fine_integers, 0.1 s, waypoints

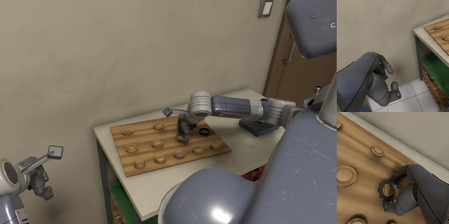R 522 -206 828, 1 -1 -100, 85 -53 1, 52, tips 15 13 124, 24 81 126, 6 79 125, -10 40 58, -22 40 53. L 502 303 912, 6 -33 -94, -98 15 -11, 11, tips 17 -28 107, 18 -65 108, 6 -44 74, -10 -40 66, -21 -39 60. Base. Camera -21 383 1405, 63 -58 -51, -66 -75 4
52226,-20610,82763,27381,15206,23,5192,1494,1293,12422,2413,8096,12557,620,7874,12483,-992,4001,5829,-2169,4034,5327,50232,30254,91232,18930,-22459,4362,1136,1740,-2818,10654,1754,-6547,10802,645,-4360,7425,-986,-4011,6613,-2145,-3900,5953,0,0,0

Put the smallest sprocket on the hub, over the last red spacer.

52193,-20623,82936,27256,15395,26,3747,1587,2496,12315,2338,7366,12510,620,7371,12387,-984,4296,5588,-2157,4118,5176,50201,30192,91269,18926,-22453,4372,1143,1732,-2897,10674,1756,-6590,10745,624,-4360,7478,-993,-4023,6601,-2087,-3896,5862,-10,37,6
